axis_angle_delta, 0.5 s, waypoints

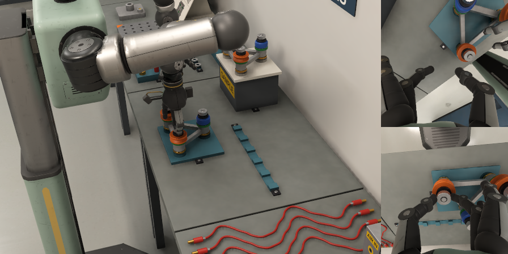R 317 -38 119, 1 0 -100, 0 100 0, 23, tips 0 -23 144, 23 78 145, 0 18 146, -23 78 145. L 355 162 170, 1 0 -100, -75 -67 0, 43, tips 0 31 145, 23 -102 129, 0 -29 146, -23 -101 131. Base. Camera 45 -1434 1067, 18 81 -56, 96 -26 -6

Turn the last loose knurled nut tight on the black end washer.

right position: 0.1 0.0 0.0; rotation: 0.00 0.01 -1.00 30.2; gripper: 2.6; thumb: 0.0 -0.1 0.0; index: 0.0 0.1 0.0; middle: 0.0 0.1 0.0; ring: 0.0 0.0 0.0
left position: 0.0 0.0 0.0; gripper: 4.3; thumb: 0.0 0.0 0.0; index: 0.0 0.0 0.1; middle: 0.0 0.0 0.0; ring: 0.0 -0.2 -0.2
base: 0.0 0.0 0.0
